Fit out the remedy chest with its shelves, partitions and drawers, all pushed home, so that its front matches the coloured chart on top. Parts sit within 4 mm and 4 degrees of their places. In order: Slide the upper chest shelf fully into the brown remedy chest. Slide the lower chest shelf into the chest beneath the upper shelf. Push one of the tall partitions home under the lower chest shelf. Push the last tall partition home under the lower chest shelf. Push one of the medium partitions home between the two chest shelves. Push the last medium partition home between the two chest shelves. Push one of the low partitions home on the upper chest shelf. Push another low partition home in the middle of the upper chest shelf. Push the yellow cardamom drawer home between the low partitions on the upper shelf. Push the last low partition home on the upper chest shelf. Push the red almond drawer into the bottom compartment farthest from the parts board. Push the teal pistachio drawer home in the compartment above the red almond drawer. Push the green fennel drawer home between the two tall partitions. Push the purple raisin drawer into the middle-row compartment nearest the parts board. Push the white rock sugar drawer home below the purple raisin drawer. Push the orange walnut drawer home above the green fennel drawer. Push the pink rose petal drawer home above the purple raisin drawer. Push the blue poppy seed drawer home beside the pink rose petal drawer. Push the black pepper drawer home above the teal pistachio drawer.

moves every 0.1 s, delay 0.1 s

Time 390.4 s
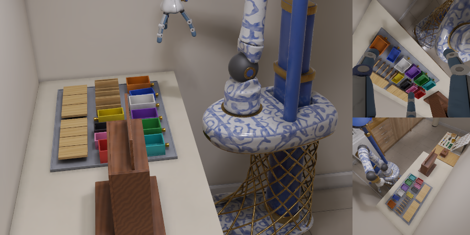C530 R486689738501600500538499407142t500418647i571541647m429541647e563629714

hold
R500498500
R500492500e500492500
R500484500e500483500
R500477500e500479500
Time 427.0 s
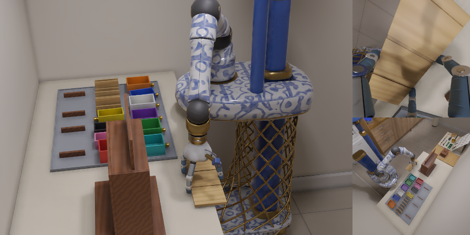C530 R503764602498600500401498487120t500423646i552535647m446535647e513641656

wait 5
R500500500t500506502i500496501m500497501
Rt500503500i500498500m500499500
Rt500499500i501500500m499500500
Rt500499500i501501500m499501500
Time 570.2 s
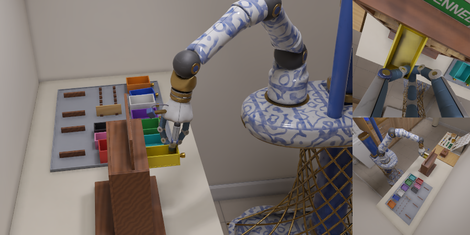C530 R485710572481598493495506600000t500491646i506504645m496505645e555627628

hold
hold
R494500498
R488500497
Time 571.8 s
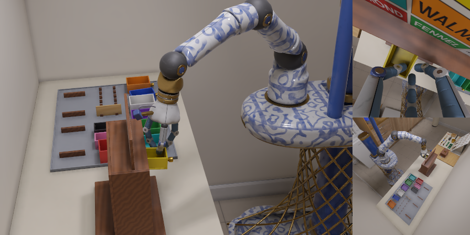C530 R476709571481598494494505600021t500480646i515509646m485510646e549632626

R509486500500500508500
R514492498500499513500i501501500m499500500
R518498496500498518500
R520503495499498522500
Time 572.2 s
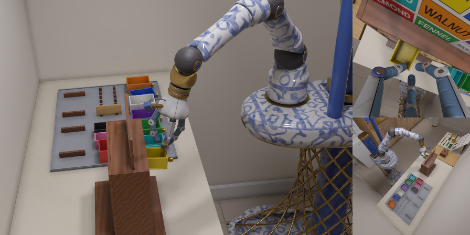C530 R481705570463593493492504600023t500480647i517510646m483510646e561625627

R521506494499498524500
R520508494500498523500
R517512494500498520500
R513514494500498516500e546519476
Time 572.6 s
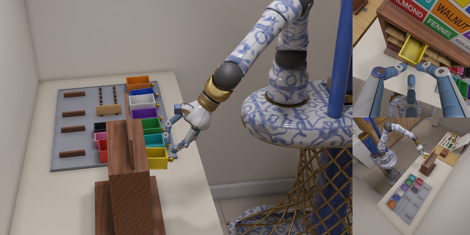C530 R488708567438578492488501599023t500480647i517510646m483510646e577623624

R505514495500499509500e531520479
R497512495e511516485
R487508497e497512489
R480502497e490509491
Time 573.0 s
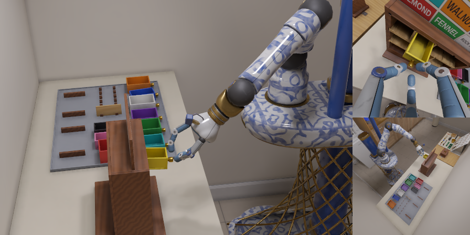C530 R487713565430571491487499599023t500480647i517510646m483510646e588631614

R477500496
R476500496
R478500497
R481500498
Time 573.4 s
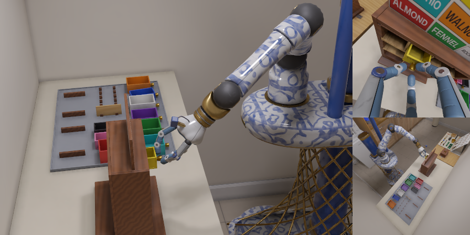C530 R477714563430571491487499599023t500480647i517510646m483510646e581634612

R486499498
R492499499
R496499499
hold
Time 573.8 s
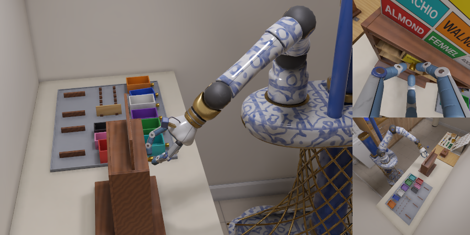C530 R473713563430571491487499599023t500480647i516510646m483510646e577635611

hold
R511500503i502500501
R523500505
R533501510501497501500
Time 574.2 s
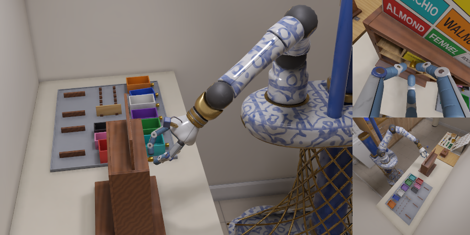C530 R478713564430571491487500599023t500480647i517510647m483510646e581634612

R534504518504494501500
R522508529508488501500
R505512539511482501500
R489515545513477501500
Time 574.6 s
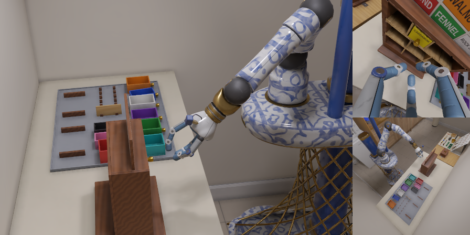C530 R487717575431571485469489594024t500480647i517510647m483510646e589627618

R480516549515474502500
R475517553516472502500
R474517555516471502500e455489522
R473517556517470502500e456494521
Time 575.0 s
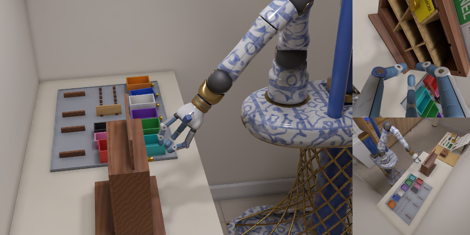C530 R478724598437573475435467568024t500480647i517510647m483510646e573621627

R474517556517470502500e455499521
R472515557517470503500e456503518
R472514557517470503500e457508514
R473514557517470502500e459514510
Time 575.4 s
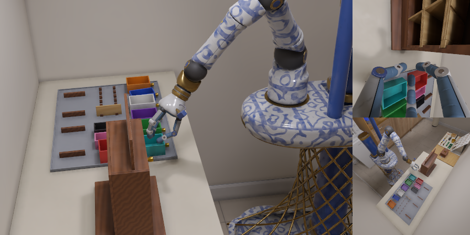C530 R467732623448579468415452521024t500480647i517510647m483510646e554622635

R473513557518470502500e460518509
R472512558518470502500e460521509
R472512558517470503500e460524511
R472511557517469503500
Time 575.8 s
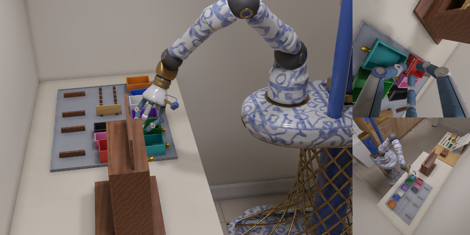C530 R456738649461587469419452468024t500480647i518510647m483510646e536631640

R472509556517469503500
R472509556518470503500
R472509556518470503500
R472507557517469504500
